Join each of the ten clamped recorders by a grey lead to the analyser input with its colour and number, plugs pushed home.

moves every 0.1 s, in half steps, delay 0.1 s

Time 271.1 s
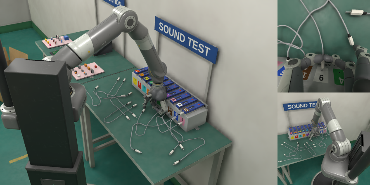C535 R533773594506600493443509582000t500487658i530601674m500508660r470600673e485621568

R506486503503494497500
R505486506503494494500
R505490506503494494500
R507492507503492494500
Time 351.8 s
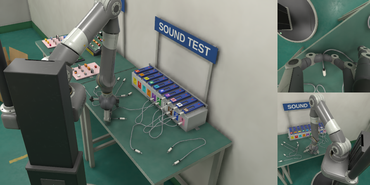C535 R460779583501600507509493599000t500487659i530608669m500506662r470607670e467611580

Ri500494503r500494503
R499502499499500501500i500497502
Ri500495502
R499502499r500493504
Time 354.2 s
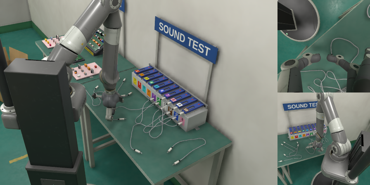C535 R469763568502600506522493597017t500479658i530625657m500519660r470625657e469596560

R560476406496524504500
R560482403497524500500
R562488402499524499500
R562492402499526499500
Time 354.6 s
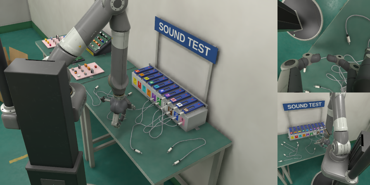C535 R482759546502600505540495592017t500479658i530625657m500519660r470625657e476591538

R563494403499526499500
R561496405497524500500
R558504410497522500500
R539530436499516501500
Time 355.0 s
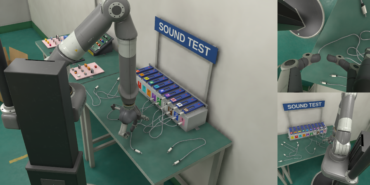C535 R495759525502600503556496583017t500479658i530625657m500519660r470625657e480592519

R521554467499510501500
R509552489
R501534499
R500516500
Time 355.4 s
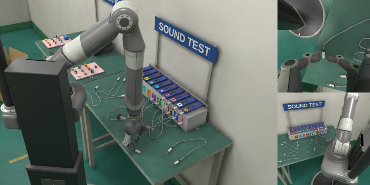C535 R498769520502600503560497580017t500479658i530625657m500519660r470625657e489601516

hold
hold
hold
R499516501500496500500
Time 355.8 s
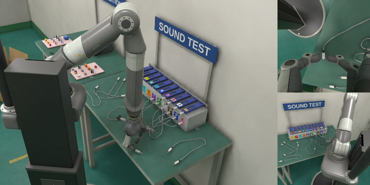C535 R498769520502600503560497580017t500479658i530625657m500519660r470625657e489602517

R499532501500494500500
R501538501500494500500
R501536501
R500528500501498499500
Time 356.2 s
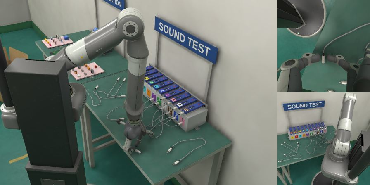C535 R498777521502600503556497582017t500479658i530625657m500519660r470625657e494609518

R500520500e513520496
R500510500e506510497
Re501504499
hold
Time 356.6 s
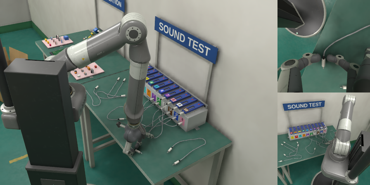C535 R498780521502600503556496583016t500479657i530625657m500519660r470625657e496612517

Rt500504500m500496500
Rm500495500
Rt500504500
Rt500504500m500495500
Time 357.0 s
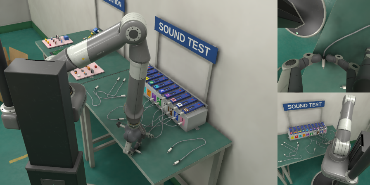C535 R498780521502600503556496583009t500482657i530625657m500515660r470625657e496612517

Rm500495500
Rt500503500m500495500
Rt500504500m500495500
Rt500504500m500496500
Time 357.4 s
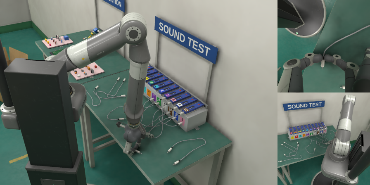C535 R498780521502600503556496583001t500485658i530625657m500510660r470625657e496612517

Rt500499500m500499500
Rt500501499i500498502m500496498r500498502
Rt500503498i500493506m500494496r500494505
R500496500m500494497r500493506
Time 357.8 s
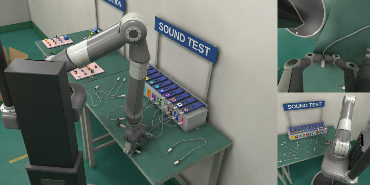C535 R498780521502600503556496583000t500486658i530623659m500509660r470623658e496612517

R500490500i500493506r500492506
R500484500i500492506r500492506
R500478500i500492506r500492506
R500472500r500492505
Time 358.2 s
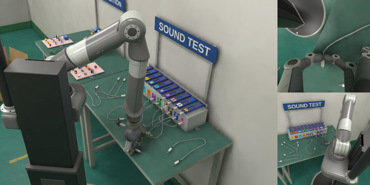C535 R498776521502600503556496583000t500486658i530613666m500508660r470614666e494608517

R499468499i500494504r500492505
R500470500i500495503r500493504
R500478500r500492504
R500488500i500496502r500493504
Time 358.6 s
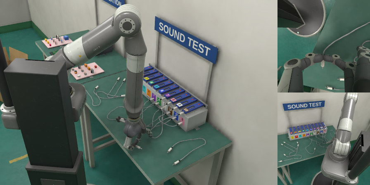C535 R498770521502600503556496583000t500486658i530607670m500508660r470605671e490602516

R500496500i500496502
hold
Ri500496502
R500496500
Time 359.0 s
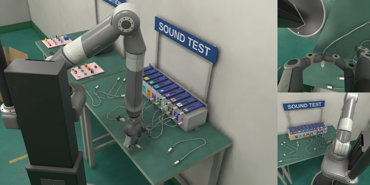C535 R498770521502600503556496583000t500486658i530603672m500508660r470600674e489602516

R500474500
R498450504499496501500
R495434524497486500500
R494430549497474500500
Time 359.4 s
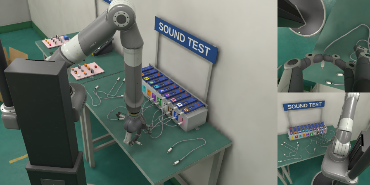C535 R497760523502600503552497585000t500486658i530601673m500508660r470600674e482593518

R494438576496460501500
R497450593494452503500e448464570
R506458604494452503500
R515464607494454503500
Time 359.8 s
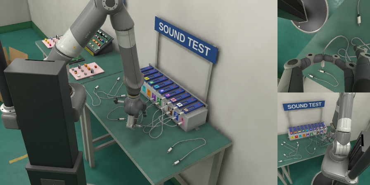C535 R497748542501600499521500598000t500486658i530601673m500508660r470600674e470584531

R522472605496454501500
R523480607497454500500
R524492608496454498500
R526502610496456498500
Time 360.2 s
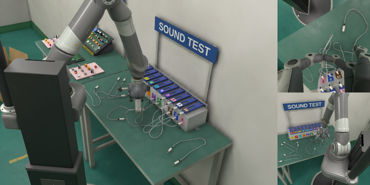C535 R503744566502600496485504599000t500486658i530601673m500508660r470600674e467586543

R532506607496458498500
R539508603496460498500
R540512602499462499500
R540520596499466499500
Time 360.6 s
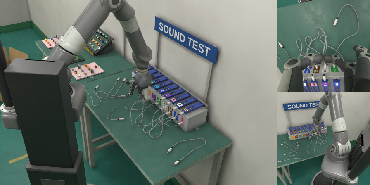C535 R511746589504600493455508589000t500486658i530601673m500508660r470600674e472594554

R541532576499476499500
R543540555500486497500
R537530534
R528514521
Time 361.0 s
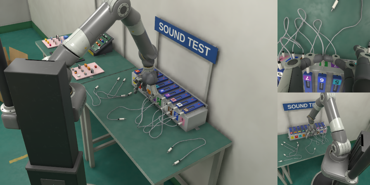C535 R520753602505600493444509583000t500486658i530601673m500508660r470600674e478605561

R515504508
hold
hold
hold
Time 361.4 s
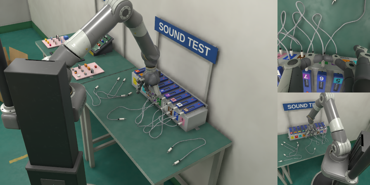C535 R522753603506600493445509583000t500486658i530601673m500508660r470600674e479607562

R500500500
hold
R506496503
R510494505
R508496503
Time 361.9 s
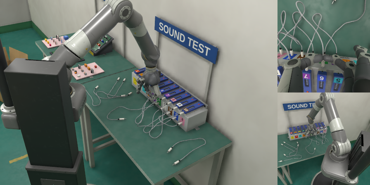C535 R523753604506600493445509583000t500486658i530601673m500508660r470600674e479607562

R507500504
R505502506
R504504504
R506502503500498500500
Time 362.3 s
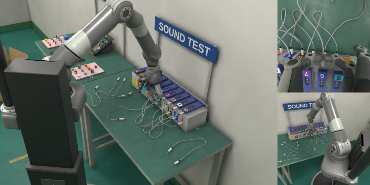C535 R525753605506600493445509583000t500486658i530601673m500508660r470600674e480608562

R507500502500496500500
hold
hold
hold
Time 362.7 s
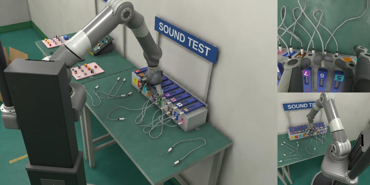C535 R525753605506600493443509582000t500486658i530601673m500508660r470600674e480608562

R501496501501498499500
R503492503502496496500
R504492504502494496500
R503494506504492496500
R503496506504492496500
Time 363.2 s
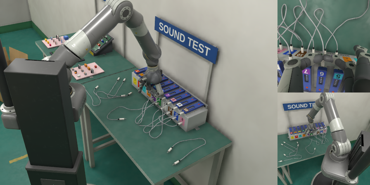C535 R526752605508600495441509580000t500486658i530601673m500508660r470600674e479606561

R505498506503492497500
R508498509
R512498510501496499500
R514496515
